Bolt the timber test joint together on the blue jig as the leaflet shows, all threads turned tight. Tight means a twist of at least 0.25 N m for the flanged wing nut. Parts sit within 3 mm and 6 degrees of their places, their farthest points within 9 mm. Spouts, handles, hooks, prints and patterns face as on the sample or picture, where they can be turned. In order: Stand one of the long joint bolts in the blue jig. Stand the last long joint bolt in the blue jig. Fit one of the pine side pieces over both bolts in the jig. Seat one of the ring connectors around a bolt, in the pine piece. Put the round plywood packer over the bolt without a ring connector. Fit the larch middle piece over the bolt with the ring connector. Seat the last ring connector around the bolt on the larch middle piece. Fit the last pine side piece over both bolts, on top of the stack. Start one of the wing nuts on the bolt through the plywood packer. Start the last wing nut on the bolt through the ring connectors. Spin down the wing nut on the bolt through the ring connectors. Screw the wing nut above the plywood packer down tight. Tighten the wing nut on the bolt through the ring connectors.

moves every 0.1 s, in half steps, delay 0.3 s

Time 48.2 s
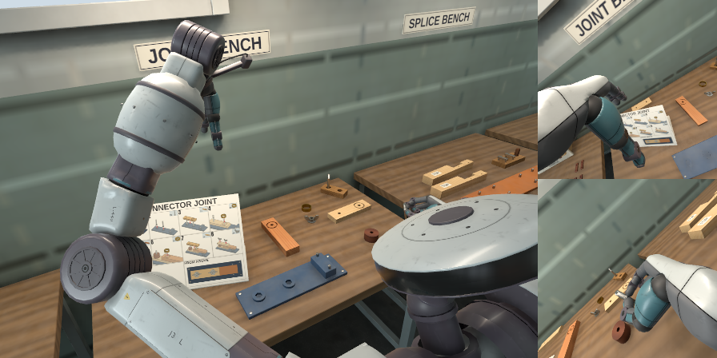C529 R615681505407529522523500597000t524543633i528569636m509555581e731644382 L457574451501600501545500411119t521514652i530370654m506370654e421601362

R529518487503498515500
R529518487503498515500
R527522489504500514500
R519534490502500510500e488560470
R509538495501500506500e491540485
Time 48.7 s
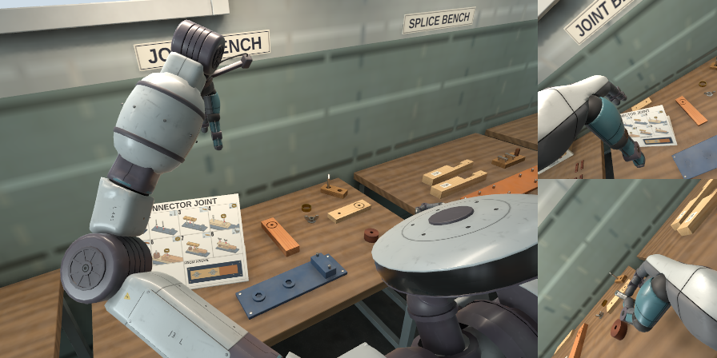C529 R624684501404516522522501597000t524543633i528569636m509555581e732662369 L457574451501600501545500411119t521514652i530370654m506370654e421601362

R504526498500500503500e496520492
Re498506499
hold
hold
hold
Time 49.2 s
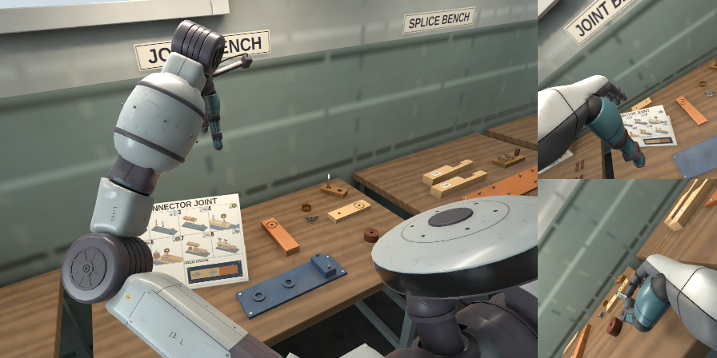C529 R628691499403508522522501597000t524543633i528569636m509555581e729675363 L457574451501600501545500411119t521514652i530370654m506370654e421601362

hold
R500504500
R500508500
R500510500
R500510500e499502502
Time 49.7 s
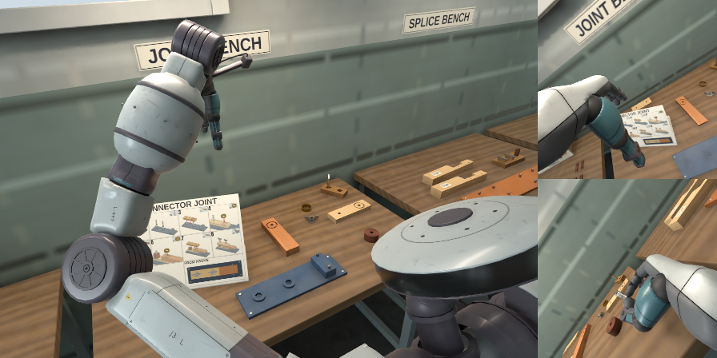C529 R628691499403508522522501598000t524543633i528569636m509555581e729675363 L457574451501600501545500411119t521514652i530370654m506370654e421601362

R498512499e499502502
R498512499e499502502
R500512500e500502500
R502512501
R500512500
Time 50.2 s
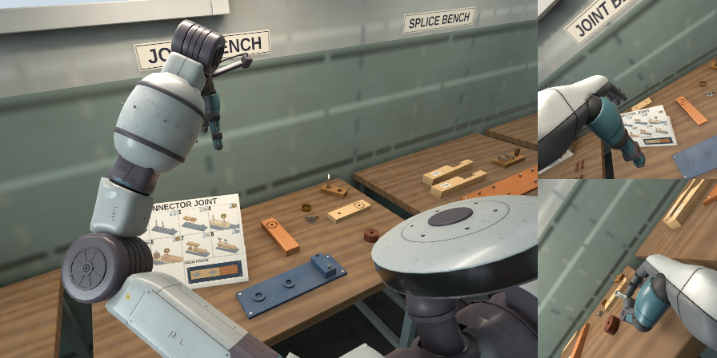C529 R627694499403507522522501598000t524543633i528569636m509555581e729676363 L457574451501600501545500411119t521514652i530370654m506370654e421601362

R500510500
R501508498
R500498500
hold
hold
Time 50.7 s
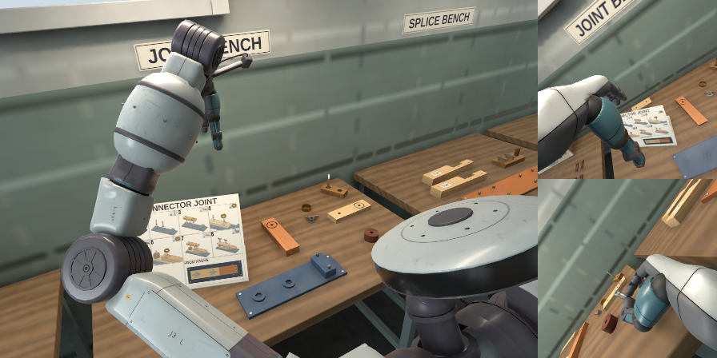C529 R627696499403507522522501598000t525543633i528569636m509555581e728677363 L457574451501600501545500411119t521514652i530370654m506370654e421601362

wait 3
R503500500t500502500i500498499
Rt500501500i500499500
R500500500t500499500i500501500
hold
Rt500498500i500502500
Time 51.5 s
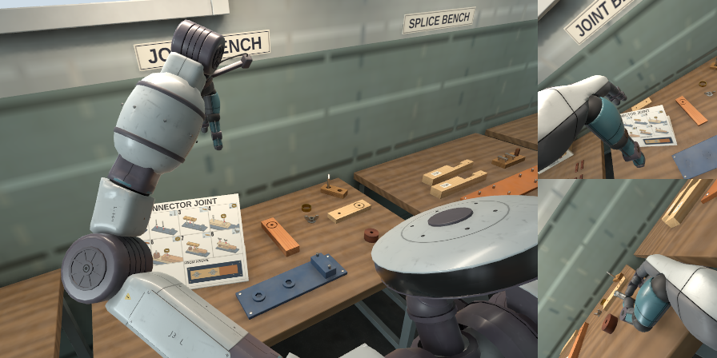C529 R627696499403508522522501598000t525543633i528569636m509555581e728677363 L457574451501600501545500411119t521514652i530370654m506370654e421601362

Rt500497500i500503500m500500501
Rt500495500i499507500m500499503
Rt500492501i499510499m500499507
Rt500491500i498511499m500500508
Rt500494500m500500508
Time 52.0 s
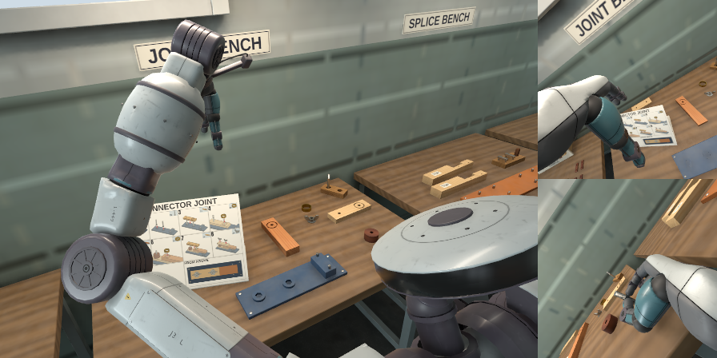C529 R627696499403508522522501598001t525541633i528571636m509555581e728677363 L457574451501600501545500411119t521514652i530370654m506370654e421601362

Rt500498499
Rt500501500m500500503
hold
hold
hold
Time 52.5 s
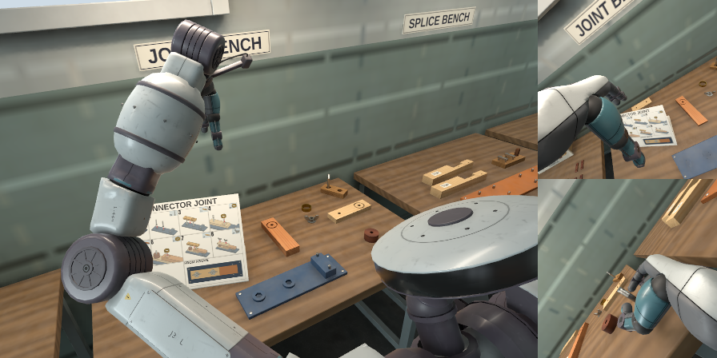C529 R627696499403508522522501598016t524532633i526583635m508554591e728677363 L457574451501600501545500411119t521514652i530370654m506370654e421601362

R514498496
R528498494
R539498490e510472482
R540496492
R538496492
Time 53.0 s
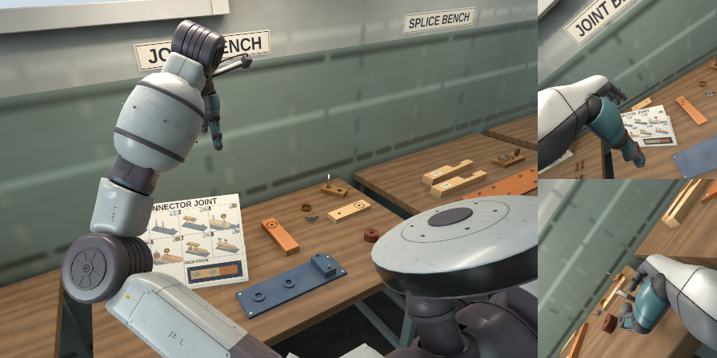C529 R628696499403508522522501598015t524533634i525584635m508554592e729676363 L457574451501600500545500411119t521514652i530370654m506370654e421601362

R531498494
R517498495
R507500498
hold
hold
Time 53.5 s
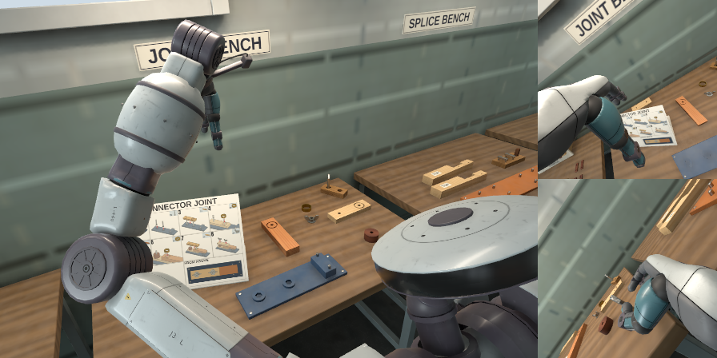C529 R638695497403508522522501598015t524533634i525584635m508554592e731670358 L457574451501600501545500411119t521514652i530370654m506370654e421601362

hold
hold
hold
hold
hold
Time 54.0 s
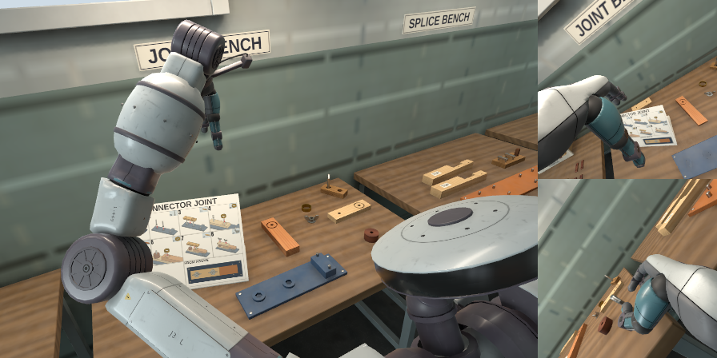C529 R639695497403508522522501598015t524533634i525584635m508554592e731670358 L457574451501600501545500411119t521514652i530370654m506370654e421601362

hold
hold
hold
hold
hold
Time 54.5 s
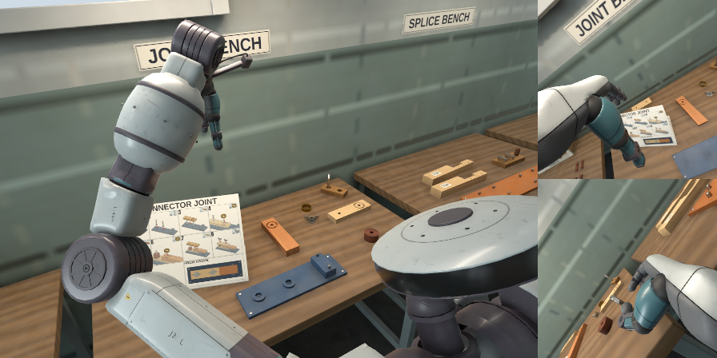C529 R639695497403508522522501598015t524533634i525584635m508554592e731670358 L457574451501600501545500411119t521514652i530370654m506370654e421601362

hold
hold
hold
R500478500
R499450502
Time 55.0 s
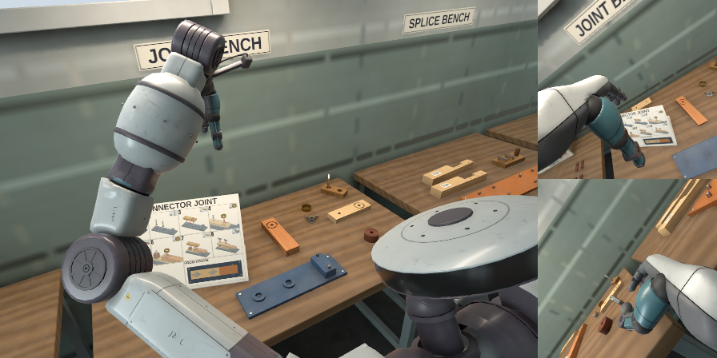C529 R639695497403508522522501598015t524533634i525584635m508554592e731670358 L457574451501600501545500411119t521514652i530370654m506370654e421601362

R497420500
R497406500
R498416499
R498440499
R502468501
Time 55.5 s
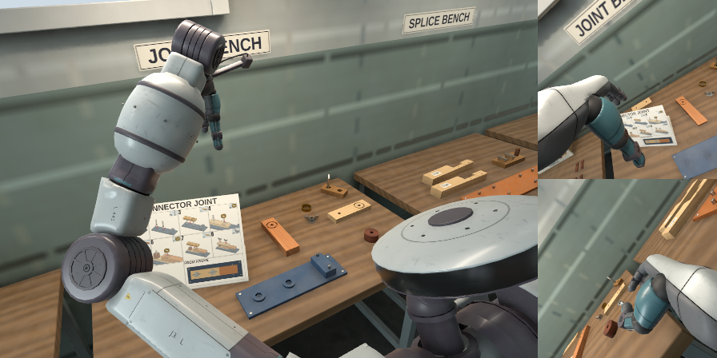C529 R639686497403508522522501597015t524533634i525584635m508554592e732663358 L457574451501600500545500411119t521514652i530370654m506370654e421601362

hold
hold
hold
hold
Rt500497505i499504507
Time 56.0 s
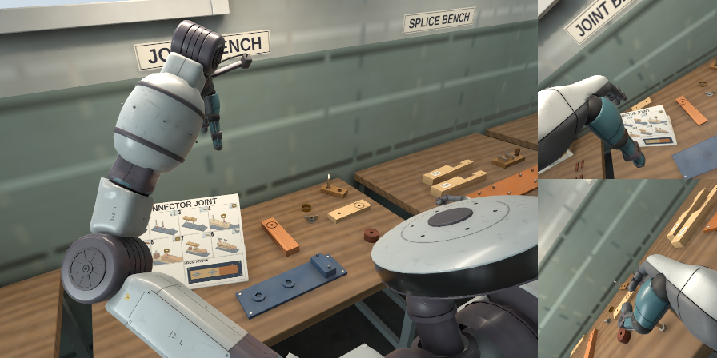C529 R639673497403508522522501597015t524533634i525584635m508554592e734653358 L457574451501600501545500411119t521514652i530370654m506370654e421601362

Rt500485515i497519517
Rt501468519i496535518
Rt501464514i498535510
Rt498470504i500525500
Rt496483499
